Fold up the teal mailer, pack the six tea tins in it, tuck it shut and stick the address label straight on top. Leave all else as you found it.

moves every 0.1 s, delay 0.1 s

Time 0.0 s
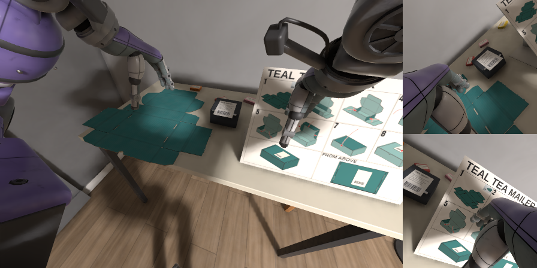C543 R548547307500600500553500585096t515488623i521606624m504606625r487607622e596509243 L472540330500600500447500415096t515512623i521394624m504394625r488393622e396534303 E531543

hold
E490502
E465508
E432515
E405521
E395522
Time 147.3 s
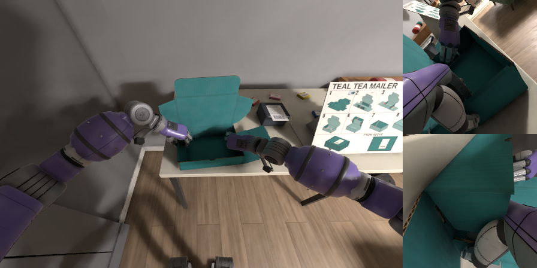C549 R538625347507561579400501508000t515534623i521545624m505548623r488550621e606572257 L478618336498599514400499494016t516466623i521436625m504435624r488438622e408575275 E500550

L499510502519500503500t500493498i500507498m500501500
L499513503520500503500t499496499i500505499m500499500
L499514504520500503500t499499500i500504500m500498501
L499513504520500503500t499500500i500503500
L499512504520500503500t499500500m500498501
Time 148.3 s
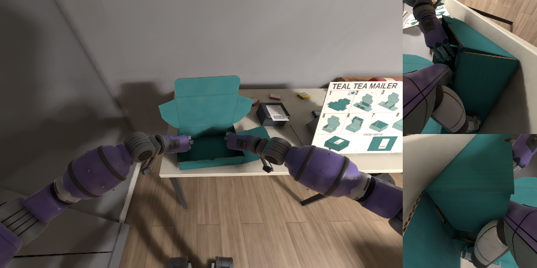C549 R538625347507561579400501508000t515534623i521546624m505548623r488550621e606572257 L479623339494576565400498494021t515470624i521433626m504435624r488439622e402582259 E500550

Lt503473489i499522493m501506498
Lt503473488i499523492m501507497
L496503503r500505498
hold
L497503502
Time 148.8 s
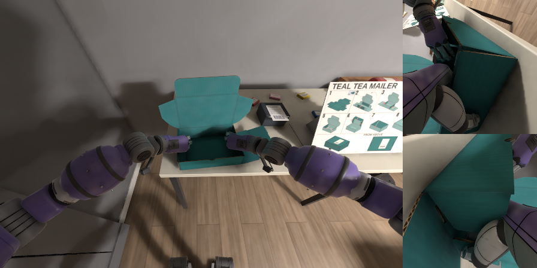C549 R538625347507561579400501508000t515534623i521546624m505548623r488550621e606572257 L478623339494576565400498494015t516466623i521435625m504437624r488440622e402582259 E500550

Lt503474489m500505499r501504499
hold
Li500514495m500504499r501504499
Lt503480492i500513496
L500504501501500501500t503483494i500511497m500502500
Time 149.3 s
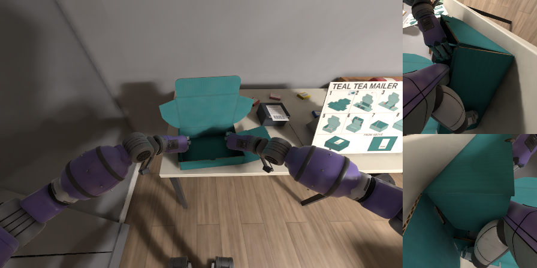C549 R538625347507561579400501508000t516534623i521546624m505548623r488549621e606572257 L477623339494576565400497494004t515461621i520442624m504441623r488443621e402582259 E500550

L500507501t502486495i499509497m500501500r500503499
L500510501502500500500t502487495i499508497
L500513502502499500500t503488496i500507498m499500500
L500514502502499501500t503489496i500506498r500502499
L500515502501500501500t502490497m500499501r500501500
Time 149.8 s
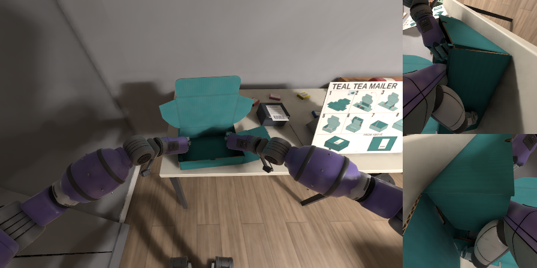C549 R538625348507561579400502508000t516534623i521546624m505548623r488549621e606572257 L478624339494573568400498494005t514462622i520443624m504442623r488443621e402583258 E500550

L500515501
L499514501t502490497
hold
Rr500497499
hold
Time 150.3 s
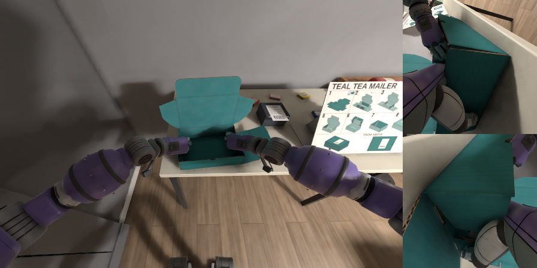C549 R538625348507561579400501508000t516534623i521546624m505548623r488549621e606572257 L478625339494574567400498493007t513464623i520444624m504441624r488443621e402583258 E500550

L498513501t503488497i500506499m500501500
Lt504485495i500508497m500502499r500502499
L498511501t505476490i500514495m500505498r500503499
R502507502 L498509502t505474488i500515493
R501505501 L499507502501500501500t506473488i499516493m500505498
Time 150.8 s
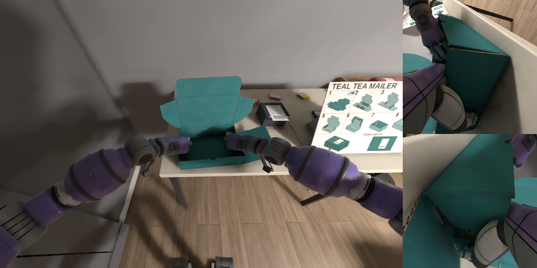C549 R538625347507561579400501508000t516534623i521546624m505548623r487549621e606572257 L478625339494574567400498493005t513463623i520443624m504442623r487443621e402583258 E500550

R500503499t502519493i498487494m500496498 L499506502
R500502499t501507498i499496498m500499499r500499500 L499505502501501501500r501504499
Rt500499500i500501500m500501500r500501500
Rt500499500r500502500 L499505502501500501500
Rt500499500i500502501m500502500r500503500
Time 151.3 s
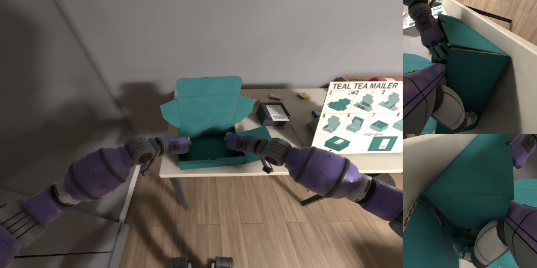C550 R537624347507561579400502508000t516534623i521547624m504548623r487549621e606573256 L478624339494574566400497494004t513462623i518443624m504443623r488443621e402582258 E500550

Rt500499499i500504501m500503500r500503500
Rt500496500i500504500m500509501r500508500
Rt500495500i500516500m500510502r500511500
Rt499495501i500516501m500509502
Rt499496501m500505501r500506501
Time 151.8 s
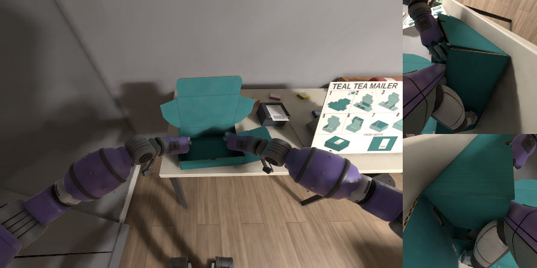C549 R537624347507560580400501508007t516529623i521547624m504554623r487555621e606573256 L478624339494574567400497494004t513462623i518443624m504443623r488443621e402583259 E500550

R500501500500500500500t499496501i500507500m500504501r500504501
R501487499495499502500t500493500i500506500m500507500r500506500e506486506
R502472498489498504500t500493500r500505500e513468514
R503462498485497505500t500497500m500504500e515458518
R504462497482497505500t500503500e512461515
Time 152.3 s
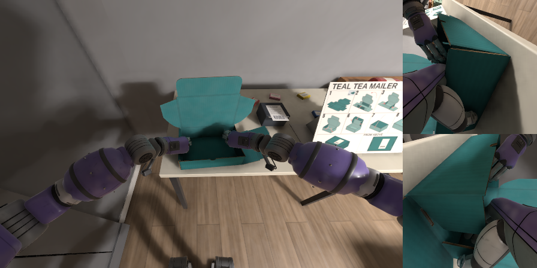C550 R537619346505566575400499507031t515520624i521566625m504566625r487567621e608567258 L478625339494574567400497494004t513462623i518443624m504443623r488443622e402583259 E500550

R509465498480500507500t500506500e509469510 Lt505473487
R514470498479504508500t500506500e507476505
R519480499480508508500t500505500
R524486500481512507500
R527494500481514507500
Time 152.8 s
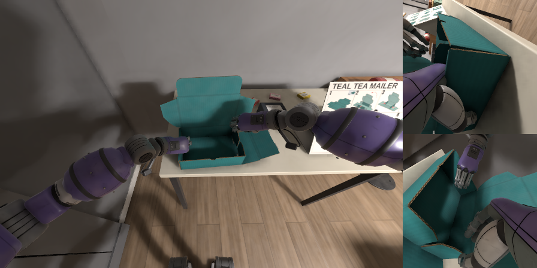C550 R542604343497585552401490510028t515524624i521567625m504567625r487568622e613552262 L478624339494574567400497494004t513462623i518443624m504443623r488443622e402583259 E500550

R529496501481515507500
R530499501481515507500
R529498501482515507500
R529498501482516507500
R529499501482515506500
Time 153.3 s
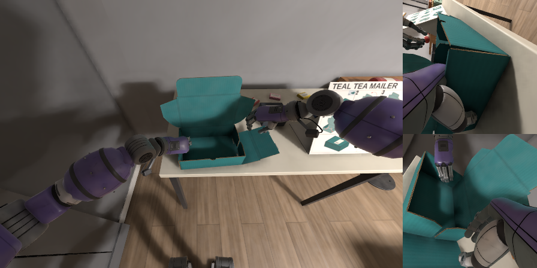C550 R557601342493598519410486542026t515527624i521567625m504567625r487568622e616549260 L478625339494574567400497494004t513462623i518443624m504443623r488443622e402583259 E500550

R531501501482515507500
R532504502483515508500
R535512502484515510500
R536519502487513512500e498506502
R537527502489511513500
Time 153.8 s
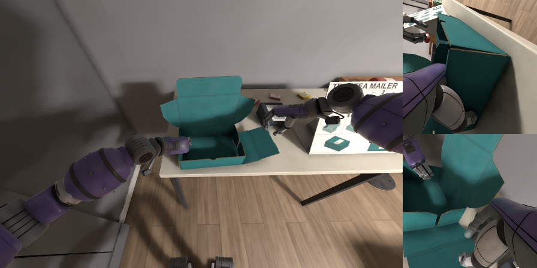C550 R573603341480598492427490568026t515527624i521567625m504567625r487568622e616549259 L478625339494574567400497494004t513462623i518443624m504443623r488443622e402583259 E500550

R534528503493509512500
R520520502496506508500
R507508501
hold
Lt504474488i502517493r500504498
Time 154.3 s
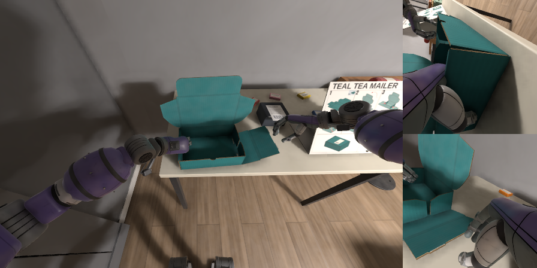C550 R586612341461591485439487578026t515527624i521567625m504567625r487568622e613554261 L478624339494574567400497494004t513462623i518443624m504443623r488443622e402583258 E500550

hold
hold
Li498514495r500503499
R500501502
hold
